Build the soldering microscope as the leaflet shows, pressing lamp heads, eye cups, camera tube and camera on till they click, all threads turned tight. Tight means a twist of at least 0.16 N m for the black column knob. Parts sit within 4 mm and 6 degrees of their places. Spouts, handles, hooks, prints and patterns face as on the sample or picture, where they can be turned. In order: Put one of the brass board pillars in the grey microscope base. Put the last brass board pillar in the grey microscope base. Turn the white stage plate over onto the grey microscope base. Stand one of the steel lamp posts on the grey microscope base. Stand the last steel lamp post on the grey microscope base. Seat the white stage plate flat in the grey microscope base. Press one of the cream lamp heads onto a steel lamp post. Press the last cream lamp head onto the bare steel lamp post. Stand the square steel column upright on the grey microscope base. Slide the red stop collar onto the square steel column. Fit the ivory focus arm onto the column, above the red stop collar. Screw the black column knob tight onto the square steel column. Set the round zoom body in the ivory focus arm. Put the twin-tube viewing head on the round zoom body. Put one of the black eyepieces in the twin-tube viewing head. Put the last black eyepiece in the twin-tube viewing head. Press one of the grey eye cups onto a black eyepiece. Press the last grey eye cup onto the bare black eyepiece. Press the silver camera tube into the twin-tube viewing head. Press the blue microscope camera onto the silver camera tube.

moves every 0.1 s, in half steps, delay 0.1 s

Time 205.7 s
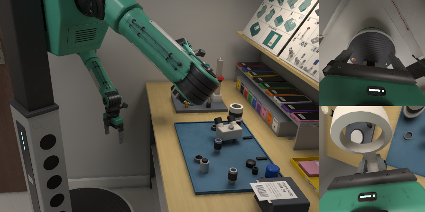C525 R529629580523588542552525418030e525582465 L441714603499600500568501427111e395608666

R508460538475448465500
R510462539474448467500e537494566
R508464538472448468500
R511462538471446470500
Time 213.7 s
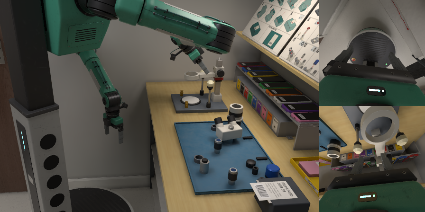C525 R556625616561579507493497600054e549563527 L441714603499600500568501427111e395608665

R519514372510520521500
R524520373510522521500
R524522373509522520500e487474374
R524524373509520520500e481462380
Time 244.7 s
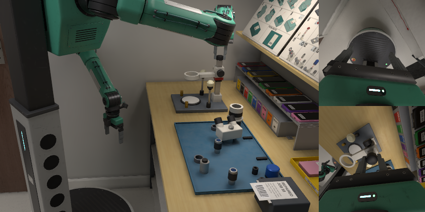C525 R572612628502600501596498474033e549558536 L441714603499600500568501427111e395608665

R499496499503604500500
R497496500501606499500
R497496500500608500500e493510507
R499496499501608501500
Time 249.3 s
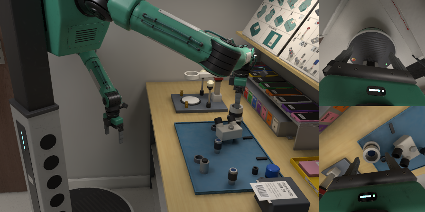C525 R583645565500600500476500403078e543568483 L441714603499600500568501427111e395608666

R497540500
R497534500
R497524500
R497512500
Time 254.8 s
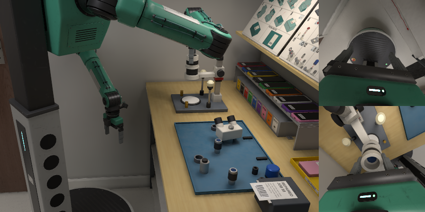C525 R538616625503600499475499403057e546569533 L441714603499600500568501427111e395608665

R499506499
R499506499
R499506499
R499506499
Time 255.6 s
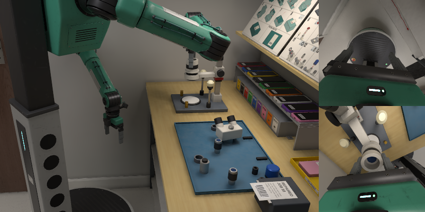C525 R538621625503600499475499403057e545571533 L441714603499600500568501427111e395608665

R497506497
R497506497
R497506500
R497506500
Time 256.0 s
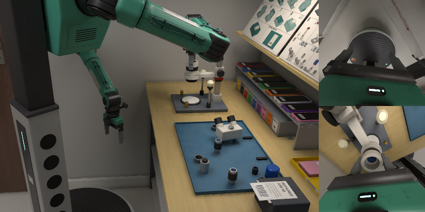C525 R538623625503600499475499403057e545572532 L441714603499600500568501427111e395608665

R499508499
R499510499
R500496500500500500500
hold
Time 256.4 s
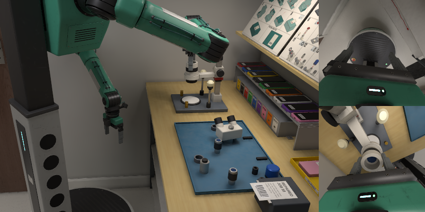C525 R538624625504600499476500403057e544572532 L441714603500600500568501427111e395608665

hold
R499496499500500500500
hold
hold
R497500500500500500512
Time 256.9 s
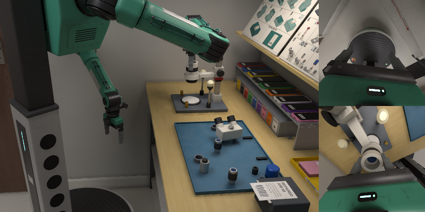C525 R538624625503600499476500403057e544572532 L441714603499600500568501427111e395608665

hold
hold
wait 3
R499498499
R499482499
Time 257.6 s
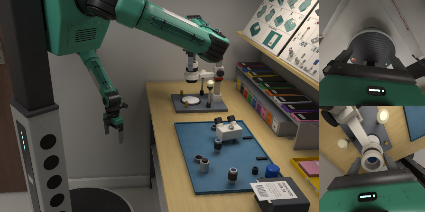C525 R538624625503600499476500403069e544572533 L441714603499600500568501427111e395608665

R496462499500500500540
R497444497500502500500
R500436492
R508446469500508500500
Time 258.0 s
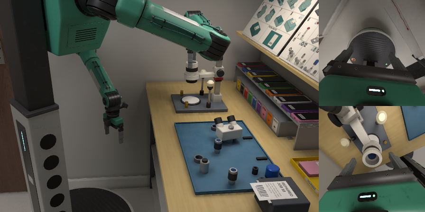C525 R538617625503600499475500403109e545570533 L441714603499600500568501427111e395608665

R517466439500516500500
R526488412501526501500e512494415
R534506392501532501500e508492392
R538518382500536500500
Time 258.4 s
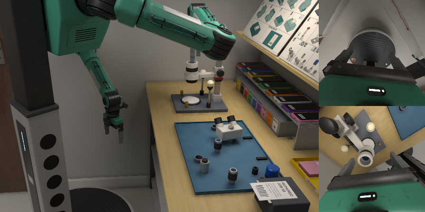C525 R542610613502600499464500407109e548567521 L441714603499600500568501427111e395608665

R538524382500536500500
R536528383500536500500
R536530383499536501500
R536532383501536501500
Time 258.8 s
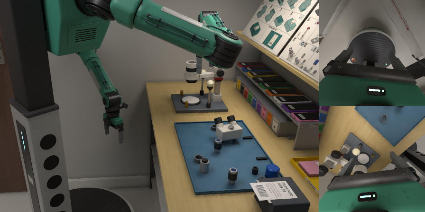C525 R551615587502600499440501420109e547565494 L441714603499600500568501427111e395608665

R537534386501536501500e475466399
R537534386500536500500e474460409
R535536387500536500500e469458413
R535540387500536500500e468458423
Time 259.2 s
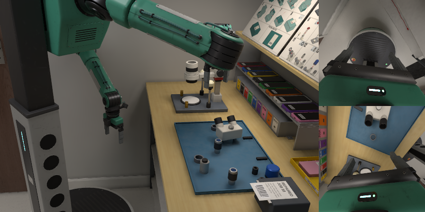C525 R559623562500600500421500439109e541558471 L441714603499600500568501427111e395608665

R535544390499534501500e470460436
R531550403499530501500e476466453
R522554424500524500500e482482469
R512554456500514500500e491502489
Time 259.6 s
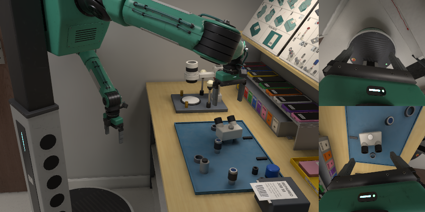C525 R567633538499600500408499461109e534549456 L441714603499600500568501427111e395608666

R504548482499506499500
R498530496
R496510502
hold
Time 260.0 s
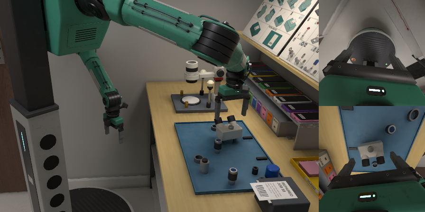C525 R569644532499600500405499468109e533551455 L441714603499600500568501427111e395607665

hold
R500518500
R500542500
R499564501
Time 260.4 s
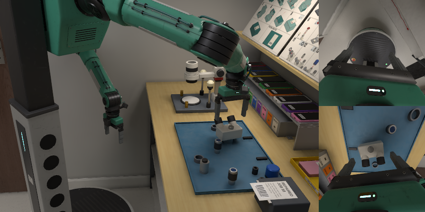C525 R569645532500600500405500468109e533552456 L441714603499600500568501427111e395607665

R497572500
R497562500
R496544499
R497520500
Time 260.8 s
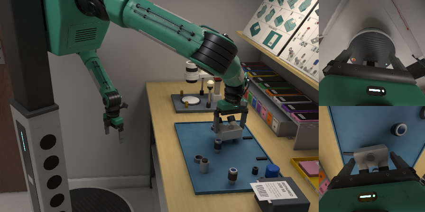C525 R569660533499600499405499467109e533559460 L441714603499600500568501427111e395607665

hold
hold
R497496500500500500460
R497496500500500500460
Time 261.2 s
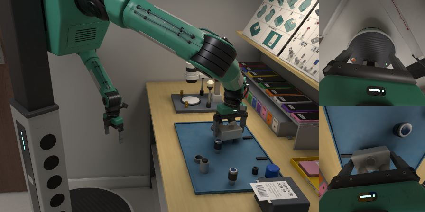C525 R569663533500600500405499467109e533561461 L441714603499600500568501427111e395607665

R497496500500500500460
R497498500500500500490
R497498500500500500490
R497498500500500500490
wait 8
R497476500
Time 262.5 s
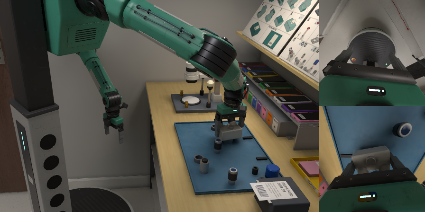C525 R569663533499600499405499467094e533561461 L441714603499600500568501427111e395607665

R496452507500498500500
R489426529501488499500
R479414554501476499500
R471410580500466500500
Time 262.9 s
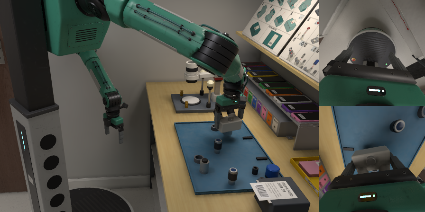C525 R568652537500600500408500461094e534558459 L441714603499600500568501427111e395607665

R464414596500460500500e525510543
R463418603500456500500e528516554
R463420603500454500500e529522566
R460422603500456500500e529522574
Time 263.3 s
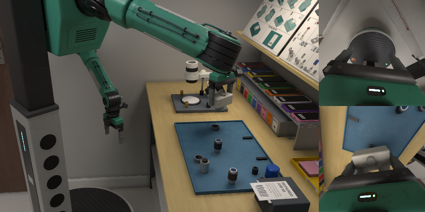C525 R561635557500600499424500435094e538559467 L441714603499600500568501427111e395608666

R460422606501456499500e531520584
R462422604501456499500e531514593
R460424606500454500500
R460426606499456499500
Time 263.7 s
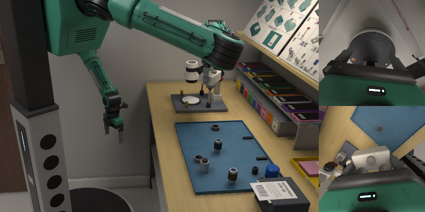C525 R553619580501600500450500413094e545563484 L441714603499600500568501427111e395608665

R459428607499456499500
R459428607500456500500
R459432607500456500500
R460442606501458499500e506478616
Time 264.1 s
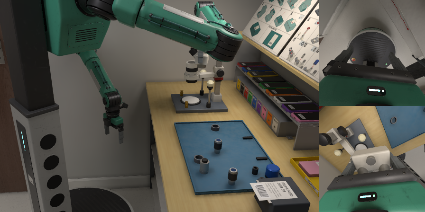C525 R545604603502600499482499402094e549564508 L441714603499600500568501427111e395608665

R462454601501462499500
R470486579500474500500
R477516553500484500500
R489536523
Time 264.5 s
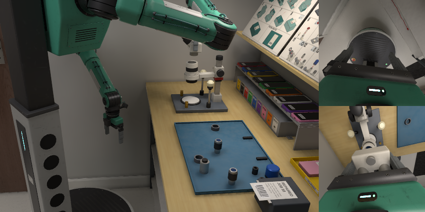C525 R538598623502600499506499400094e549560531 L441714603499600500568501427111e395608665

R497540503
R498524496
hold
hold
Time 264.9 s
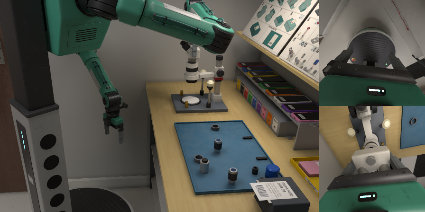C525 R538606624502600499508499400094e548564533 L441714603499600500568501427111e395608665

R497496500
R496498499498498496500
R493502499498496493500
R494504500
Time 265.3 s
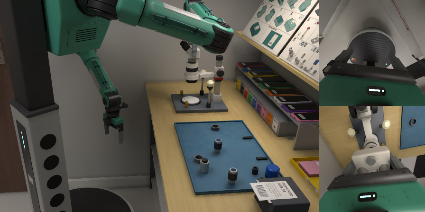C525 R537606625504600499509498400094e548564533 L441714603499600500568501427111e395608665

R496506499
R499506499
R499506499
R499506499
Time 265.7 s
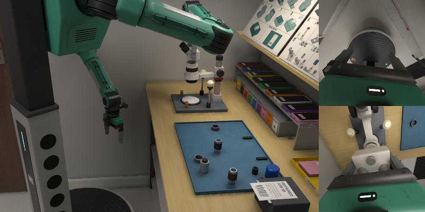C525 R537608625505600499509498400094e547565534 L441714603499600500568501427111e395608665

R499506499
R496506499
R496506499
R497506500
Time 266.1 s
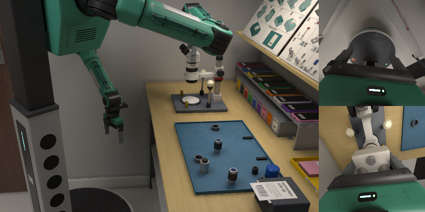C525 R537611625505600499509498400094e547566533 L441714603499600500568501427111e395608665

R499506499
R499506499
R499506499
R499506499
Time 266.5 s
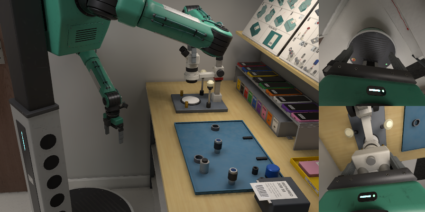C525 R537613625505600499509498400094e547567533 L441714603499600500568501427111e395608665

R497510497
R499512499499500499500
R500496500500500500500
hold
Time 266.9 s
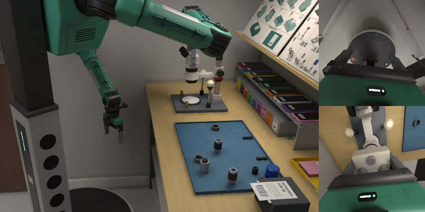C525 R537614625506600500509499400094e546567533 L441714603499600500568501427111e395608665

R499496499
hold
hold
hold
R497500500499500499511
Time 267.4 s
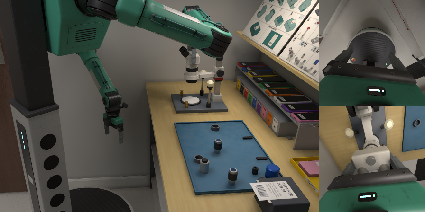C525 R537613625506600500510499400094e546567533 L441714603499600500568501427111e395608665

hold
R497498497
hold
R499494499
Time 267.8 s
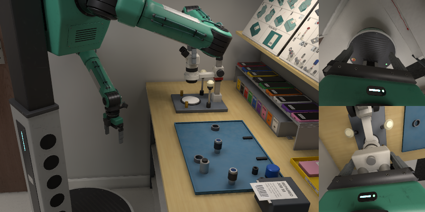C525 R537614625506600499510498400105e546567533 L441714603499600500568501427111e395608665

R497476500
R494454500
R493436499
R493430493e511466505
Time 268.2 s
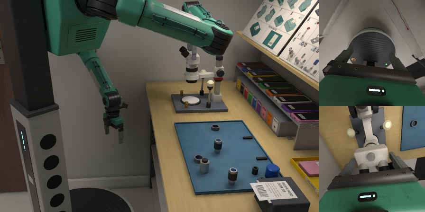C525 R537607625506600499510498400105e547566533 L441714603499600500568501427111e395608665

R499438475500502500500e519450485
R503454450499504501500e520456458
R511480419500506503500e515482423
R516508393500508503500e509500395
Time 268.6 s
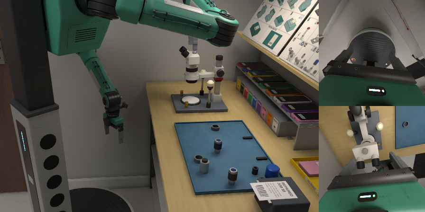C525 R537595617506600499508498400105e551557529 L441714603499600500568501427111e395608665

R517530381501510501500e501506380
R518540379501510501500e492504374
R518546382500510503500e485500376
R517548384499510501460e478492380
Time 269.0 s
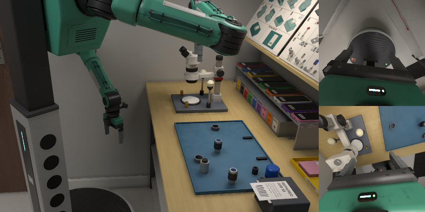C525 R542603592504600500501500400105e551557503 L441714603499600500568501427111e395608665

R515552385499510501460
R515554385500510503460
R515554385500510503475
R515554388500510500500
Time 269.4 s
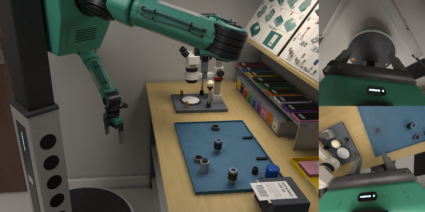C525 R546615566503600500493500400053e544554477 L441714603499600500568501427111e395608665

R517556389500510500500
R517558389499510501500
R517558389499510501500
R515558391501510501500
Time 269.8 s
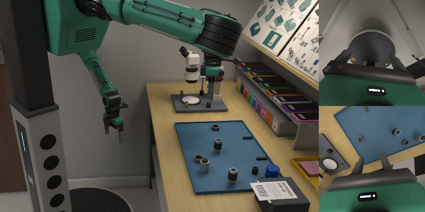C525 R550628542502600499485499401050e535546456 L441714603499600500568501427111e395608665

R515562391501510501500
R514564395499510501500
R512566409499508501500
R509566429500506500500
